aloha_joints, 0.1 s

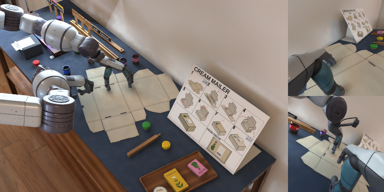R joints 102 22 -114 114 21 -84 112, 641 63 42, 21 -1 -98, 98 -4 21, 32, tips 24 22 136, 24 94 138, 8 55 93. L joints 80 39 -76 85 55 -38 48, 835 85 26, -2 -37 -93, -99 16 -5, 92, tips 22 -6 154, 30 -118 155, 6 -119 154. Torso joints 489. Base. Camera 502 -1241 1324, 24 66 -71, 94 -34 0
[1.397, 0.680, -1.320, 1.479, 0.956, -0.666, 0.838, 0.77, 0.022, -0.006, 0.154, 0.030, -0.118, 0.155, 0.006, -0.119, 0.154, 1.774, 0.384, -1.986, 1.986, 0.359, -1.467, 1.951, 0.27, 0.024, 0.022, 0.136, 0.024, 0.094, 0.138, 0.008, 0.055, 0.093, 0.489, 0.000, 0.000, 0.000]

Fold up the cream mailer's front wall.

[1.373, 0.677, -1.320, 1.475, 0.915, -0.644, 0.863, 0.83, 0.021, 0.001, 0.153, 0.030, -0.118, 0.155, 0.006, -0.117, 0.155, 1.740, 0.379, -2.007, 1.943, 0.309, -1.421, 1.959, 0.27, 0.024, 0.022, 0.136, 0.024, 0.094, 0.138, 0.008, 0.054, 0.094, 0.489, 0.000, 0.000, 0.000]
